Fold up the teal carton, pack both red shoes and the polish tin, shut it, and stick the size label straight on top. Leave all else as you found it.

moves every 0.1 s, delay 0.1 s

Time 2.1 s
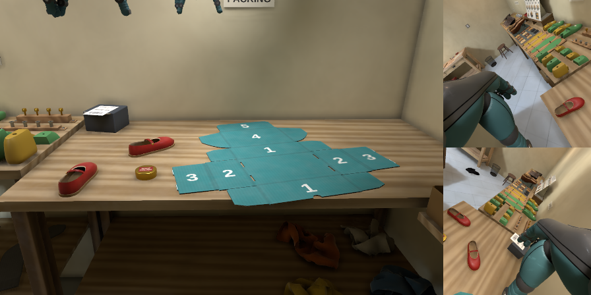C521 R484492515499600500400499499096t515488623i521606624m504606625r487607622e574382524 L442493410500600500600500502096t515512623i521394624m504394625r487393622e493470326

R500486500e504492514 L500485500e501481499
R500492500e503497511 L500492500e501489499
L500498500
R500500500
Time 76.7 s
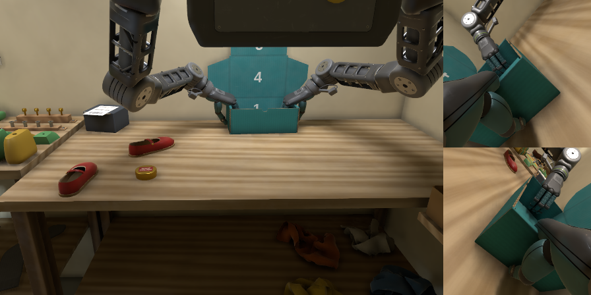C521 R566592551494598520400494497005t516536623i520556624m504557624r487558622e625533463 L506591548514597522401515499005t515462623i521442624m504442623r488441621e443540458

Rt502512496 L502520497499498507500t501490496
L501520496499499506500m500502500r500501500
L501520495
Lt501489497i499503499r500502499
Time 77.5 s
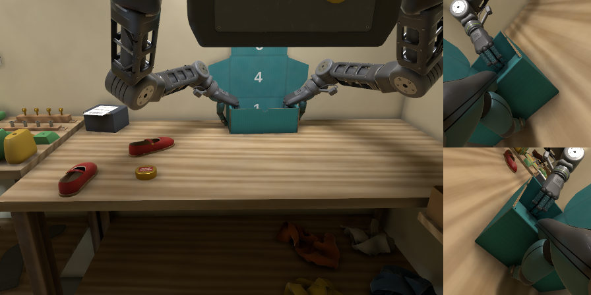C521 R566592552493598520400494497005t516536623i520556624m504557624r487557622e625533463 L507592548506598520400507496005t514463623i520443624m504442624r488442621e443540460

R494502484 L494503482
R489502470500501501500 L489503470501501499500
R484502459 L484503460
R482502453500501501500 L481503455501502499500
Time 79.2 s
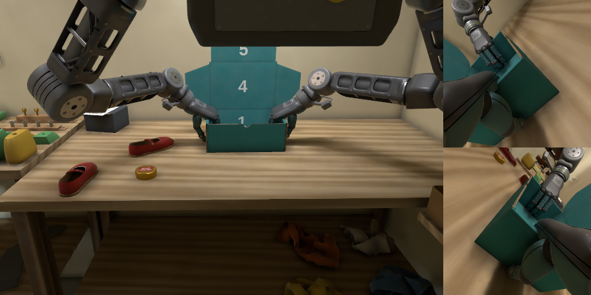C521 R548592508494598521400494501006t515536624i521557625m504558624r487557622e637537436 L488592506506598521400506500005t515463624i521443624m504443624r488442621e416536424

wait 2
Rt501504499m500499500r500499500 Lt501494498i500502499m500501499
Rt500501500i500500501m500500501r500500501 Lt501500500i500501500m500501500r500501500
Rt500498500i500502500m500502500r500502500 Lt500502500i500498500m500498500r500498500
Rt500496500i500505500m500505500r500504500 Lt500504500i500496500m500495500r500495500
Rt500489500i500511500m500511500r500511499 Lt500511500i500488500m500489500r500488500
Rt500477500i500521501m500520501r500523499 Lt500525500i500477501m500480501r500482500
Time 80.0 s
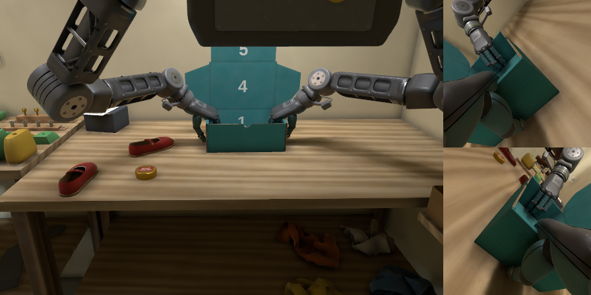C521 R548592508494598521400494501017t515531624i521562625m504563625r487563622e637537436 L489592506506598521400506500016t515469624i521438624m504437624r488437621e416536424

Rt500477500i500523501r501520500 Lt500524500i500478501r500478500
Ri500516500m500516500 Lt500516500i500485500m500484500
Rr500507500 Lt500506500i500494500m500491500r500491500
Rr500504499
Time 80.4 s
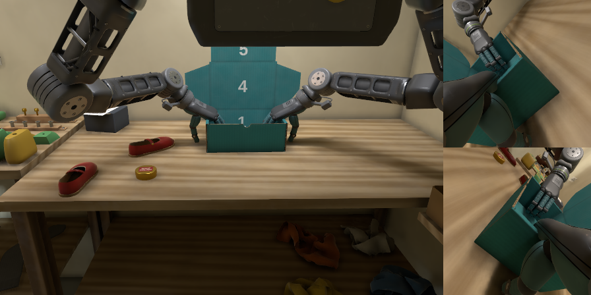C521 R548592508494598521400494501061t515508624i521585626m504584625r488583622e637537436 L489592506506598521400506500061t515492624i521415625m504416625r488415621e416536424

Li500499500
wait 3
R500499499 L499500499
R500494499e500494499 L499495499e501495498
R500487500e500486500 L499488499e501487498
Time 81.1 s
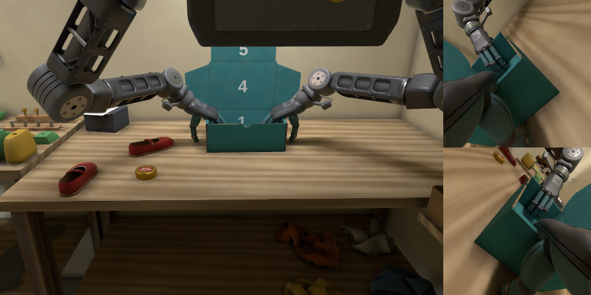C521 R548591507494598521400494501063t515508624i521585625m503586625r488586621e637537436 L488592506506598521400506500063t515492624i521415625m504415625r488414622e416536424

R500480500e500480500 L500480500e501480499
R500475501e500478500 L500475501e499478500
R500473500e501478501 L500473500e499477501
R500476500e500478501 L500476500e499478501
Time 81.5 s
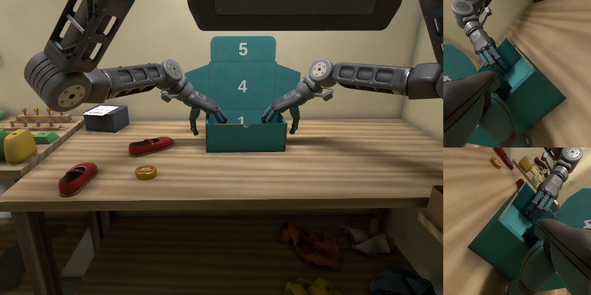C521 R548582508494598521400493501063t515508624i521585625m503586625r488586621e637528436 L488583506507598521400507501063t515492624i521415625m504415625r488414622e415527423

R500479500e500479500 L500479500e500479500
R499480500e499480500 L500480500e501480500
R499480500e499480500 L500480500e501480500
R500479500e500479500 L500479500e500479501
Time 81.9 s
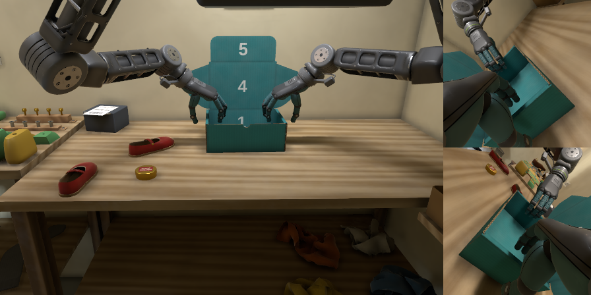C521 R548573507494598521400493501063t515508624i521585625m503586625r488586621e637519436 L488574506507598521400507501063t515492624i521415625m504415625r488414622e415518423

R500480500e500479500 L500480501e500479501
R500480500e500479500 L500479500e500479501
R500480500e500479500 L500479500e500479500
R500481500e500479500 L500481500e501480500
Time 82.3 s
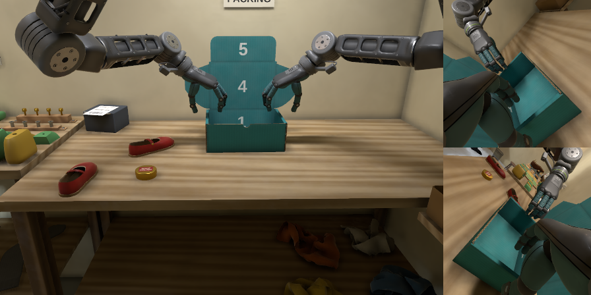C521 R548564507494598521400493501063t515508624i521585625m503586625r488586621e637510436 L488565506507598521400507501063t515492624i521415625m504415625r488414622e415509423

R500486500e498480499 L500486500e503481500
R500493500e498488499 L500493500e502488500
hold
hold
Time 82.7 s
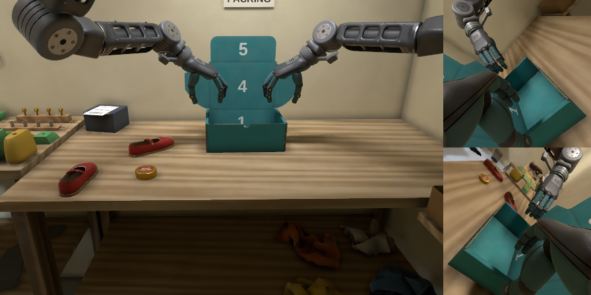C521 R548559508494598521400493501063t515508624i521585625m503586625r488586621e637505436 L488560506507598521400507501063t515492624i521415625m504415625r488414622e416504423

hold
hold
hold
Le492493505
Le483484513
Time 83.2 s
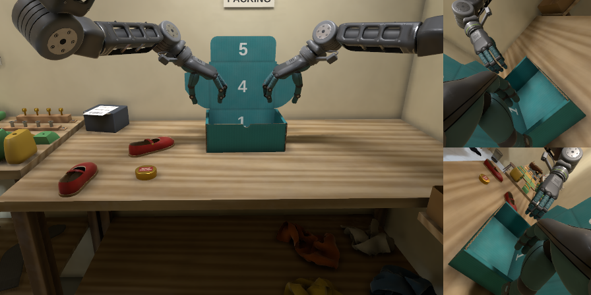C521 R548559507494598521400493501063t515508624i521585625m503586625r488586621e637505436 L488560506507598521400507501063t515492624i521415625m504415625r488414622e415503424

Le478479518
Le479478519
L500500499e482478519
Le484477519
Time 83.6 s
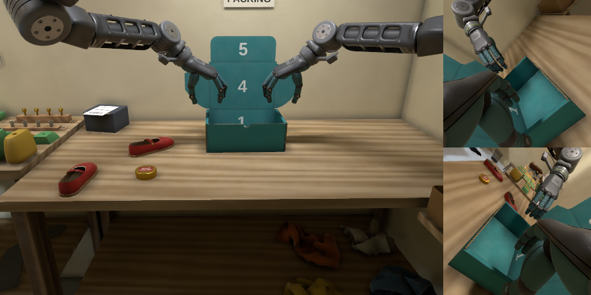C521 R548559507494598521400493501063t515508624i521585625m503586625r488586621e637505436 L488560506506598521400506501063t515492624i521415625m504415625r488414622e406494432

Le486478518
Le489480518
L500500499e490481517
L499500499499500500500e492482516
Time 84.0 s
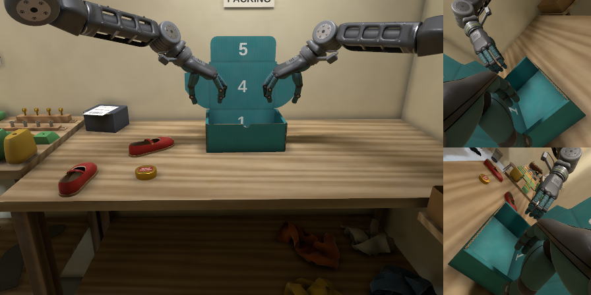C521 R548559508494598521400493501063t515508624i521585625m503586625r488586621e637505436 L489560506507597521400507501063t515492624i521415625m504415625r488414622e401485440

L499500500e495488510
hold
hold
hold
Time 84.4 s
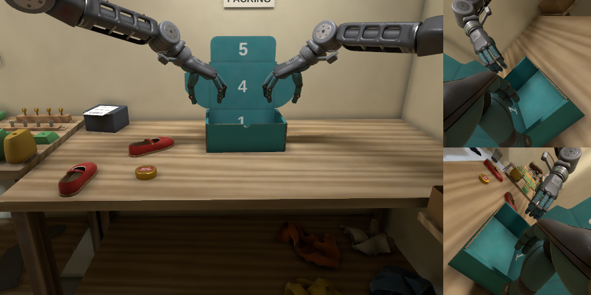C521 R548559508494598521400493501063t515508624i521585625m503586625r488586621e637505436 L488560506506598521400507500063t515492624i521415625m504415625r488414622e400482442

hold
R508509497497506509500 L492509496498493491500
R517519495495512518500 L483519493496485482500
R521525492494515522500 L478525490495482478500
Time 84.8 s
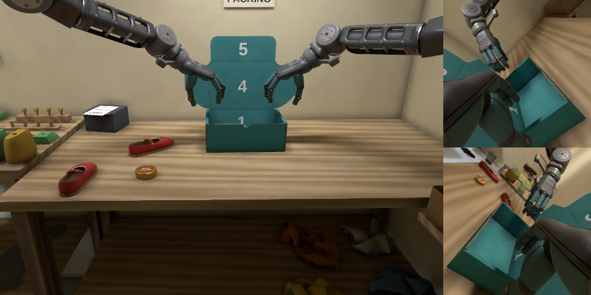C521 R551563506483597518402481509063t515508624i521585625m503586625r488586621e639504430 L486563505517597518402519490063t515492624i521414625m504415625r488414622e399482437

R520523494494515522500 L479524493495482478500
R516520497496512517500 L483520496497485483500
R509516497498508510500 L491516496498491490500
R503512498499503505500 L497512499500496495500
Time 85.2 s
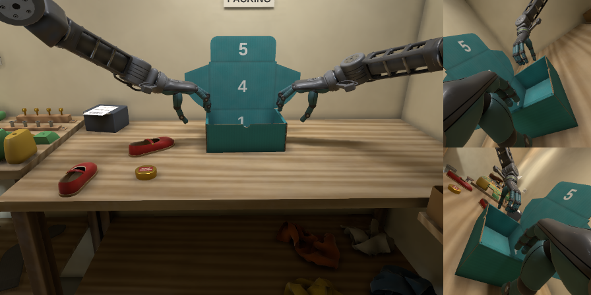C521 R557571504462591518413459527063t515508624i521585625m503586625r488586621e639505420 L479572502537591519414541470063t515492624i521414625m504415625r488414622e401489425

R500510501 L499509501
R500510500 L500509500500500500500
R499509499 L500509499
R500508499 L500509500
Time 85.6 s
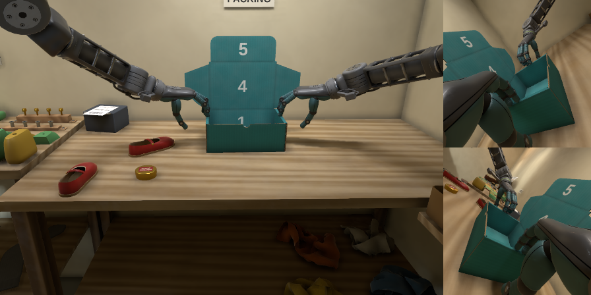C521 R556574505460590518414457527063t515508624i521585625m504586624r488586621e636507419 L479575502539590520415543469064t515492624i521414625m504413624r488414622e404492424

Rm500499501
Lm500502502
R500506499m500498502
Li500502500
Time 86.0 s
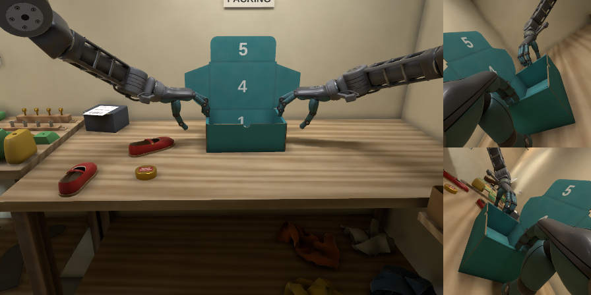C521 R556575505459589518414456527064t515507624i521586625m504587624r488586621e635507419 L479575503540589520416544470064t515492624i521413625m505413624r488414622e404493423

R501509499 L501506499m499503503
R503515499m500498502 L501505499
R504519498m500498503 L501505499i499502501m499503503
R504522498i500498500m500494503
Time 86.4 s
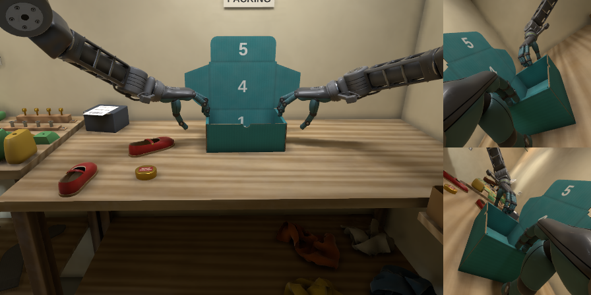C521 R557575505458588519415454526067t515508624i521589625m505591624r488586621e634508419 L479574503540589520416545470063t515492624i521415625m504414625r488414622e404493423

R503523498i500496500
R502523498i500493501m499489503
R500519497i499491501m498486503 L500508498
R499514497i499488501m498482502 L499510498i500500499m499501502
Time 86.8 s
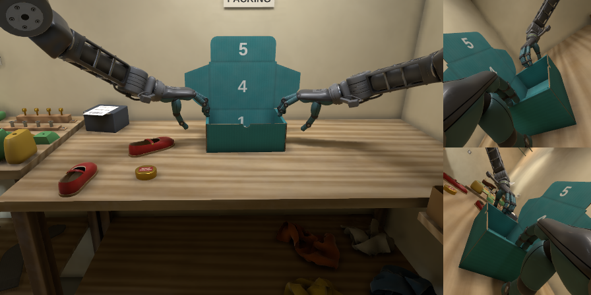C521 R558577505455587520416451525073t515507624i522595624m504596625r488586621e633509418 L480574503540589520416545470062t515492624i521415626m504415625r488414622e404493423

R498507497i498485501m499480501 L498515498
R498502497i499485501m500480501 L497521498
R499500497i499487500m500481500 L497524498
R501502497i500490500 L498524498m498507503
